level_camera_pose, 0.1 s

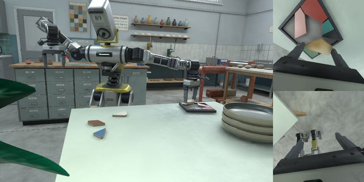R -498 101 1106, 0 100 0, -98 0 18, 110. L 342 277 1081, 0 100 0, -75 0 -67, 90. Base. Camera 341, 1 21 98, 100 -3 0
R375525527500600500402500518110 L585569520500600500425500433090 B500500500

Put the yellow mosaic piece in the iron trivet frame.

L593570527500600500429500429082
